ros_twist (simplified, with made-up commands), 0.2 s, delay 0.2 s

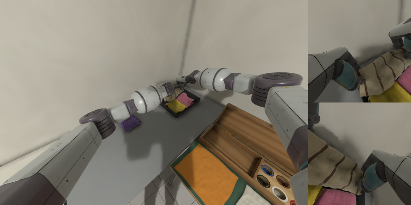R 965 -417 939, 27 -17 -95, 91 36 19, 0, tips 21 46 153, 27 65 155, 6 60 154. L 871 -235 942, 27 -23 -93, -93 -32 -19, 0, tips 22 -46 152, 30 -65 154, 7 -59 154. Base. Head -10 42. Camera 158 -15 1513, 73 -13 -67, -17 -98 0

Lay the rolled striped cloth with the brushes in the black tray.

right_twist: {linear: {x: 0.084, y: -0.018, z: -0.012}, angular: {x: -0.04, y: -0.07, z: -0.05}}
right_gripper: {position: 0.000}
right_thumb: {thumb_x: 0.000, thumb_y: 0.000, thumb_z: 0.000}
right_index: {index_x: 0.000, index_y: 0.000, index_z: 0.000}
right_middle: {middle_x: 0.000, middle_y: 0.000, middle_z: 0.000}
left_twist: {linear: {x: 0.083, y: -0.020, z: -0.013}, angular: {x: -0.01, y: -0.08, z: -0.04}}
left_gripper: {position: 0.000}
left_thumb: {thumb_x: 0.000, thumb_y: 0.000, thumb_z: 0.000}
left_index: {index_x: 0.000, index_y: 0.000, index_z: 0.000}
left_middle: {middle_x: 0.000, middle_y: 0.000, middle_z: 0.000}
cmd_vel: {linear: {x: 0.000, y: 0.000}, angular: {z: 0.00}}
head: {pan: 0.00, tilt: 0.00}
